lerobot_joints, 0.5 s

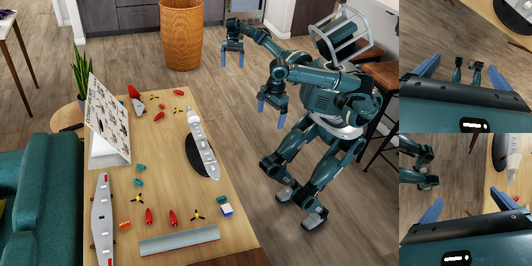R joints 48 99 -17 109 -51 92 -72, 341 -373 253, 27 47 -84, 95 2 31, 110. L joints 137 15 -124 60 -43 99 -145, 514 135 308, 0 0 -100, 0 -100 0, 110. Torso joints 245. Base. Camera 1259 884 1069, -38 -67 -64, -87 49 1
{"right_j1.pos": 48.2, "right_j2.pos": 99.1, "right_j3.pos": -16.6, "right_j4.pos": 108.9, "right_j5.pos": -50.7, "right_j6.pos": 91.9, "right_j7.pos": -71.9, "right_grip.pos": 100, "left_j1.pos": 137.1, "left_j2.pos": 15.0, "left_j3.pos": -124.0, "left_j4.pos": 60.4, "left_j5.pos": -42.8, "left_j6.pos": 98.8, "left_j7.pos": -144.9, "left_grip.pos": 100, "t1.pos": 245.0, "forward.pos": 0.0, "left.pos": 0.0, "turn_left.pos": 0.0}

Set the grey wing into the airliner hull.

{"right_j1.pos": 65.4, "right_j2.pos": 85.4, "right_j3.pos": -35.2, "right_j4.pos": 109.1, "right_j5.pos": -54.2, "right_j6.pos": 92.7, "right_j7.pos": -50.2, "right_grip.pos": 100, "left_j1.pos": 136.9, "left_j2.pos": 15.2, "left_j3.pos": -123.8, "left_j4.pos": 60.8, "left_j5.pos": -43.1, "left_j6.pos": 98.6, "left_j7.pos": -144.7, "left_grip.pos": 100, "t1.pos": 246.7, "forward.pos": 0.0, "left.pos": 0.0, "turn_left.pos": 0.0}
